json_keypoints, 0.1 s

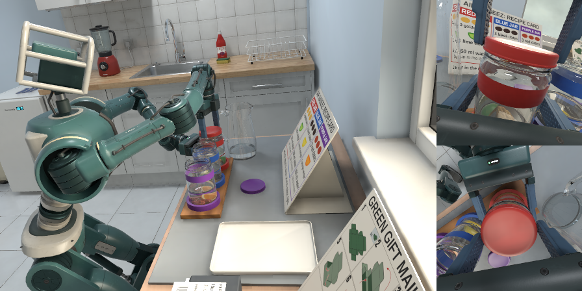R 478 88 178, 1 0 -100, 67 75 0, 85. L 479 86 109, 74 -67 -1, -67 -74 0, 88. Base. Camera 265 -1125 637, 17 90 -39, 96 -24 -12
{"right": {"points": [476.9, 88.1, 298.0, 442.7, 48.3, 177.9, 512.8, 127.0, 178.1]}, "left": {"points": [389.9, 166.6, 110.5, 443.1, 46.2, 109.4, 515.2, 126.6, 109.4]}, "base": [0.0, 0.0, 0.000]}

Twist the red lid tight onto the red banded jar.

{"right": {"points": [476.6, 87.2, 296.0, 442.1, 54.6, 175.9, 512.7, 118.9, 176.1]}, "left": {"points": [390.1, 166.7, 110.9, 446.7, 50.1, 109.5, 512.2, 123.1, 109.5]}, "base": [-0.2, 0.0, 0.000]}
